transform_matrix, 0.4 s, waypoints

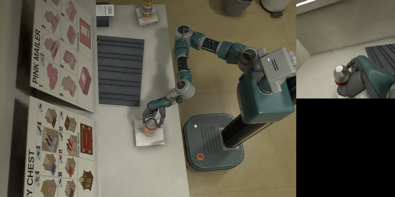R 527 59 161, 26 72 -65, 94 -35 0, 37, tips 15 10 125, 15 80 125, 6 43 68, -10 42 60, -22 40 54. Base. Camera 687 458 1514, -11 -36 -93, -99 10 8
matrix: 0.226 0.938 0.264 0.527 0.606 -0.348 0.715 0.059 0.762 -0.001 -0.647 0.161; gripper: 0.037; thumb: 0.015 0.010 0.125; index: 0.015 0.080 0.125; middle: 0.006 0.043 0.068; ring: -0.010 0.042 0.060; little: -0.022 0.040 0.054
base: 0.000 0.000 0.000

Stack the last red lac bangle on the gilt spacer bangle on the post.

matrix: 0.226 0.938 0.264 0.523 0.607 -0.348 0.715 0.048 0.762 -0.001 -0.647 0.163; gripper: 0.040; thumb: 0.015 0.007 0.125; index: 0.015 0.082 0.125; ring: -0.010 0.041 0.060; little: -0.021 0.040 0.054
